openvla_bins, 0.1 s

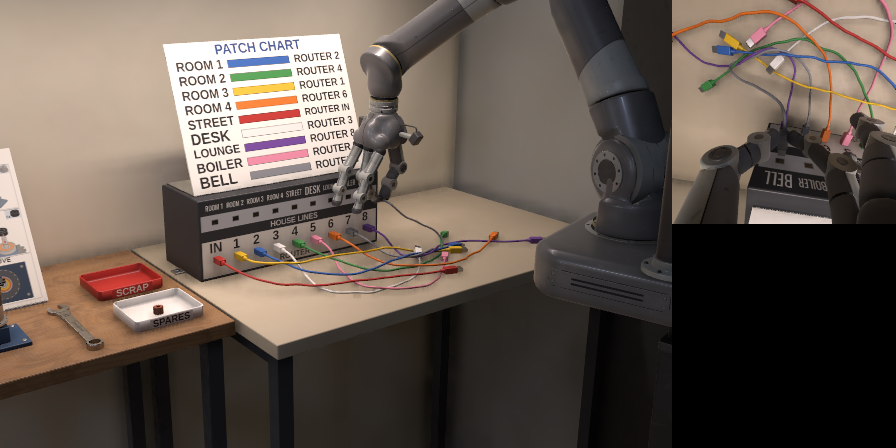R 93 -69 1827, -3 93 37, -73 23 -64, 8, tips 0 -17 175, 30 95 176, 0 14 177, -30 95 176. Base. Camera 604, 0 -96 -29

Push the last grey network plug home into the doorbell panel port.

127 128 129 128 128 128 0 128 128 128 128 128 128 128 128 128 128 128 128 128 128 128
